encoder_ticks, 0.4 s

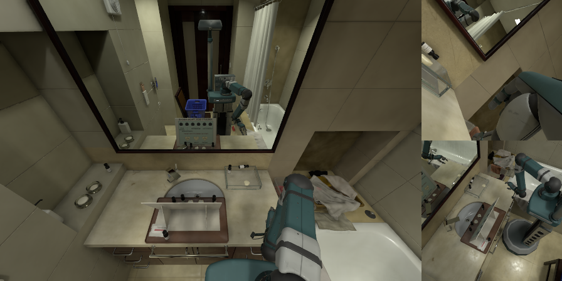R joints 24 84 126 -110 -3, 447 -155 891, 60 -30 -74, 69 -26 67, 29, tips 15 17 125, 15 77 126, 6 44 74. Torso joints 813. Base. Head 4 38. Camera 27 180 1777, 78 6 -62, 8 -100 0
2318,3007,3486,795,2013,29,15,17,125,15,77,126,6,44,74,813,0,0,2048,2098,2486

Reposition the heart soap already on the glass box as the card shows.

2320,3006,3485,796,2013,28,14,17,124,15,77,126,6,44,74,813,2,0,2080,2098,2486
